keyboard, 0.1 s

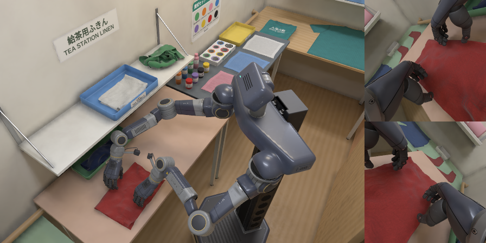R -320 1238 767, 0 100 -1, -29 -1 -96, 46, tips 15 17 124, 21 77 126, 4 77 125, -13 78 122, -28 80 109. L -179 1238 685, -1 100 -1, 85 1 52, 46, tips 15 -17 124, 21 -77 125, 4 -77 125, -12 -78 122, -28 -80 109. Base. Camera 1279, 0 72 69, 100 0 0

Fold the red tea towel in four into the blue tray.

R> a2 f5 w2 L> a2 f5 w1 x1
